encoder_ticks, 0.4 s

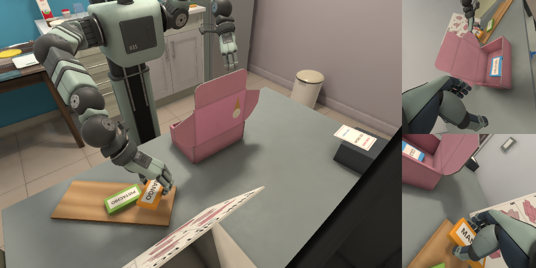R joints 103 28 45 46 22 -39 -81, 681 -266 893, -1 1 -100, 76 64 0, 46, tips 13 11 105, 18 70 106, 3 69 105, -11 69 102. L joints 163 9 6 122 -4 -5 -39, 494 161 1021, 12 15 -98, -80 60 -1, 60, tips 12 -3 104, 18 -76 105, 4 -76 105, -11 -76 102. Torso joints 690. Base. Camera 1056 -390 1379, -61 45 -65, 61 79 -3
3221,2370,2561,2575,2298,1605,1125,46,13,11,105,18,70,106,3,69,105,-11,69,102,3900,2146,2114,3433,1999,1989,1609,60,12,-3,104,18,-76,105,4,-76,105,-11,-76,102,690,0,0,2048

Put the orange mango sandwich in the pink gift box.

3253,2398,2557,2651,2303,1624,1111,31,13,22,103,18,64,105,3,65,105,-11,68,102,3901,2146,2114,3435,1999,1990,1609,60,12,-3,104,18,-75,105,4,-76,105,-11,-77,102,690,0,0,2048
